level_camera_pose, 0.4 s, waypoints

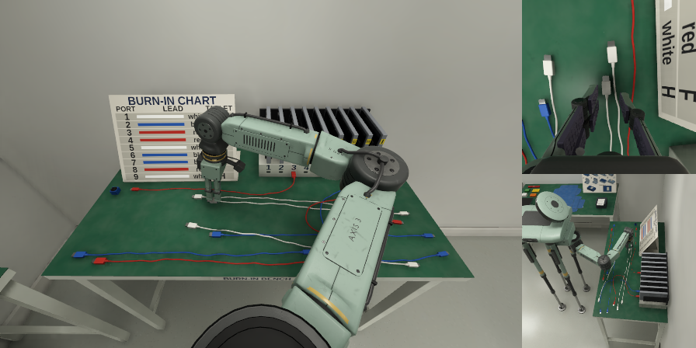R -146 497 444, -13 99 1, 13 0 99, 33. Base. Head 0 43. Camera 1347, 0 69 73, 100 0 0
R464624361487599501513500599033 B500500500 E500500

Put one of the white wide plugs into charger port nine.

R463632360487599501508500600023
